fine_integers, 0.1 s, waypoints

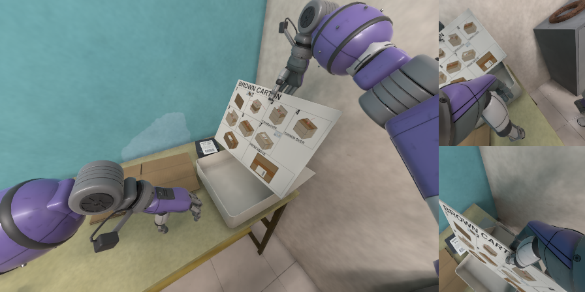R 580 -299 400, -10 62 -78, 42 -68 -60, 0, tips 15 41 125, 20 54 125, 3 53 125, -12 51 120. L 310 50 176, 0 0 -100, -26 97 0, 68, tips 15 -5 125, 21 -88 125, 4 -88 126, -12 -89 122. Base. Camera 104 -16 577, 78 -15 -60, -19 -98 0
58038,-29919,39999,-23949,-5698,-644,0,1464,4136,12458,2033,5403,12522,301,5290,12470,-1225,5055,12012,30976,5025,17642,-4128,31126,64,6774,1451,-539,12462,2069,-8799,12514,372,-8828,12551,-1225,-8858,12170,0,0,0

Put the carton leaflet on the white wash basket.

58530,-30612,37231,-23945,-5723,-588,0,1297,7340,10759,1950,3454,11600,436,4378,11981,-1117,4691,11843,30940,5059,17654,-4128,31123,61,6773,1459,-479,12450,2065,-8817,12513,377,-8895,12542,-1221,-8876,12170,36,-35,8
